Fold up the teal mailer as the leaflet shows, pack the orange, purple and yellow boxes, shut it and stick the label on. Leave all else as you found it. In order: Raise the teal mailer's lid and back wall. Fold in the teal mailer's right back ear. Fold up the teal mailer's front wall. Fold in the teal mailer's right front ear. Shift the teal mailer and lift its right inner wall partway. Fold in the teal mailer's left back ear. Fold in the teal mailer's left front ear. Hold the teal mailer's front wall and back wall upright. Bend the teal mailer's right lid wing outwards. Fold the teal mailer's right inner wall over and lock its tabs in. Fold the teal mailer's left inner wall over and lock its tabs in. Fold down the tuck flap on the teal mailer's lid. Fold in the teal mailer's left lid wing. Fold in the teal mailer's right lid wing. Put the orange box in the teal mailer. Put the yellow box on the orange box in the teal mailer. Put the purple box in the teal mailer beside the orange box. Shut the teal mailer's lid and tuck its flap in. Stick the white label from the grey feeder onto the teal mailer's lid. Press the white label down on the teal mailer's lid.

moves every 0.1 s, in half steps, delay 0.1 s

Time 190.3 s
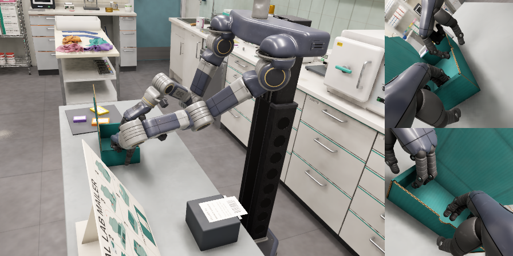C527 R453653524495600498408495461038t515520624i523573625m507573625r490539565l478540558e509643596 L452656489484597517534522408038t515480624i523427625m506427625r490460569l479461559e516621510

R500454500r500501501l501500501 L506504510499498498500r500499502
R493448498502490499500 L508500512r500499501
R488456495502478496500 L505494509500498497500
R481472493502470496500l500499501 L502484506r500499500
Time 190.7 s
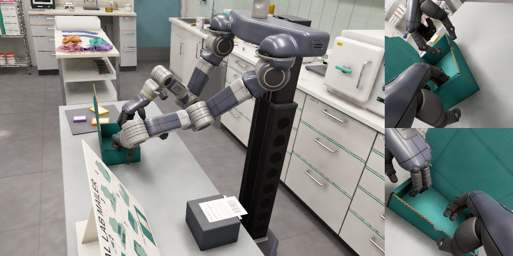C527 R452645523496600499410496456038t515520624i523573625m507573625r490540566l479540559e504640594 L453656491484597516535521409038t515480624i523427625m506427625r490460571l479461559e516622512

R478484493500466497500 L501472504r500499498
R478494493500466497500 L503456503r500499497
R478498490502466499500 L503442500500498500500r500500498
R478506490502466499500 L502438490510492499500r500500498
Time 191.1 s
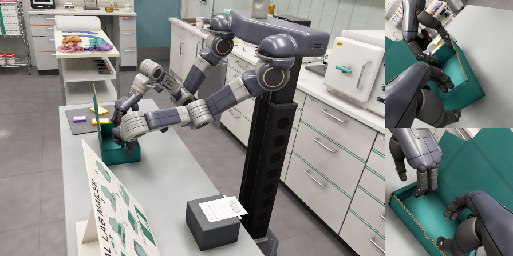C527 R447642522499600499424499435038t515520624i523573625m507573625r490540566l478539560e498637594 L453649491484597516536521409038t515480624i523427625m506427625r490459569l479461559e515620512

R477512489502466499500 L500444479520486496500r500501498e496500453
R475518487502466499500 L500456473527482495500e508518437
R477524486500466500500 L505470472532482494500e506512449
R481540487500470500500 L505474472532480494500e501502462
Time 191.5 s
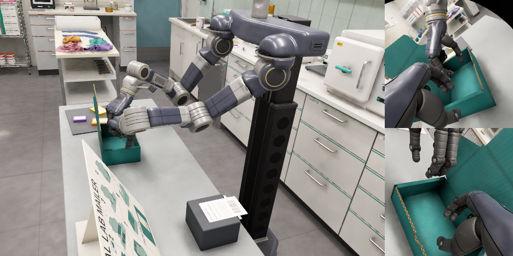C527 R441645519500600501444501417038t515520624i523573625m507573625r490540566l478539560e493634595 L452638487485594530546533418038t515480624i523427625m506427625r490459567l479461559e514620505

R486558493500478500500 L502474472529480493500e499498469
R493562498500488500500 L503474473529480493500e500498473
R500558500 L502474475529480496500e497496479
R503546500 L500474473529480496500
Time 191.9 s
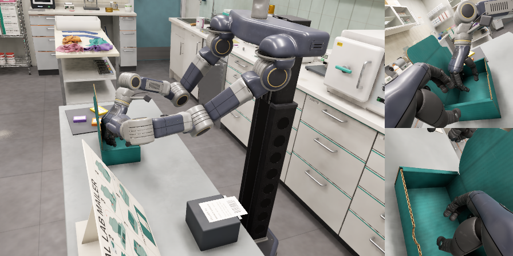C527 R438657517501600502456502410038t515520624i523573625m507573625r490540566l478539560e493634595 L453632482483586548559548435038t515480624i523427625m506427625r490460567l479461559e515620499

R503534500 L499472474529480493500
R503522503 L496470480529480493500
Rt500501500 L490470482529480493500
Ri500502500 L484468485529480493500
